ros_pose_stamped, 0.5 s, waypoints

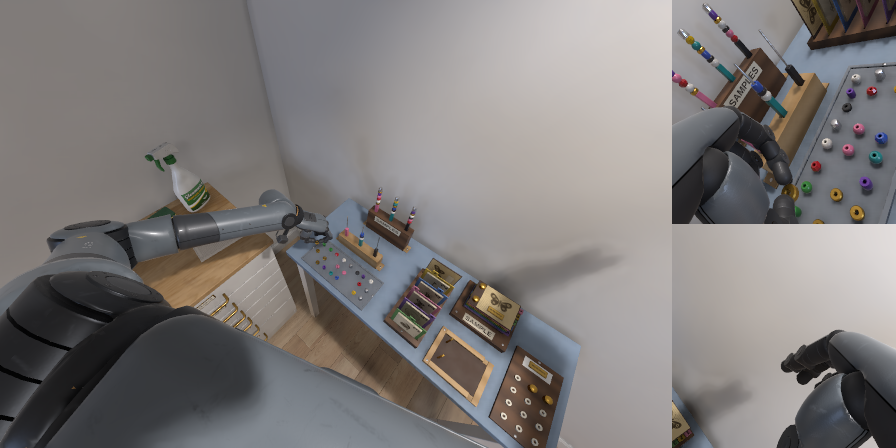R 421 -435 1375, 0 0 -100, 100 0 0, 96, tips 17 -13 122, 29 106 123, 6 107 125, -18 107 121. L 501 248 900, 1 1 -100, -58 82 0, 1, tips 17 -32 108, 25 -56 109, 6 -44 68, -13 -40 60. Base. Head 22 53. Camera 118 28 1573, 56 22 -80, 37 -93 0
right_pose: {position: {x: 0.4205, y: -0.4350, z: 1.3749}, orientation: {x: -0.707, y: -0.708, z: 0.000, w: 0.000}}
right_gripper: {position: 0.0960}
right_thumb: {thumb_x: 0.0168, thumb_y: -0.0127, thumb_z: 0.1219}
right_index: {index_x: 0.0291, index_y: 0.1060, index_z: 0.1235}
right_middle: {middle_x: 0.0056, middle_y: 0.1070, middle_z: 0.1246}
right_ring: {ring_x: -0.0180, ring_y: 0.1068, ring_z: 0.1211}
left_pose: {position: {x: 0.5009, y: 0.2479, z: 0.9004}, orientation: {x: -0.304, y: 0.953, z: 0.001, w: 0.004}}
left_gripper: {position: 0.0015}
left_thumb: {thumb_x: 0.0169, thumb_y: -0.0319, thumb_z: 0.1081}
left_index: {index_x: 0.0247, index_y: -0.0557, index_z: 0.1090}
left_middle: {middle_x: 0.0056, middle_y: -0.0440, middle_z: 0.0675}
left_ring: {ring_x: -0.0133, ring_y: -0.0405, ring_z: 0.0596}
base: {forward: 0.0000, left: 0.0000, turn_left: 0.000}
head: {pan: 0.382, tilt: 0.922}

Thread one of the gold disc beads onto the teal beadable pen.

right_pose: {position: {x: 0.4215, y: -0.4357, z: 1.3744}, orientation: {x: -0.707, y: -0.708, z: 0.000, w: 0.001}}
left_pose: {position: {x: 0.5527, y: 0.1628, z: 0.9610}, orientation: {x: -0.272, y: 0.962, z: 0.002, w: 0.004}}
left_gripper: {position: 0.0000}
left_thumb: {thumb_x: 0.0180, thumb_y: -0.0363, thumb_z: 0.1063}
left_index: {index_x: 0.0247, index_y: -0.0509, index_z: 0.1062}
left_middle: {middle_x: 0.0056, middle_y: -0.0450, middle_z: 0.0654}
left_ring: {ring_x: -0.0132, ring_y: -0.0412, ring_z: 0.0587}
base: {forward: 0.0000, left: 0.0000, turn_left: 0.001}
head: {pan: 0.372, tilt: 0.919}
